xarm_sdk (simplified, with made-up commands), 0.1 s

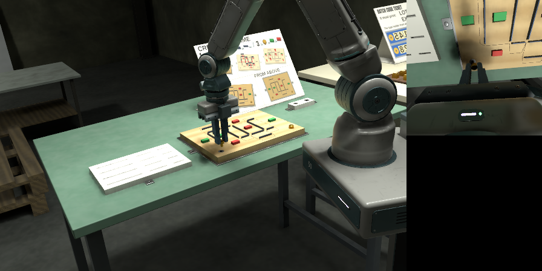R 388 -199 62, -1 -1 -100, -94 -35 1, 14. Base. Camera 554 857 517, -10 -92 -38, -98 15 -10
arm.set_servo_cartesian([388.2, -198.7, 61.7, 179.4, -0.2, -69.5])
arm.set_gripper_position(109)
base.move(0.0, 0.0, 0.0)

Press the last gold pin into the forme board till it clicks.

arm.set_servo_cartesian([390.6, -197.0, 58.6, 179.7, -0.2, -69.4])
arm.set_gripper_position(0)
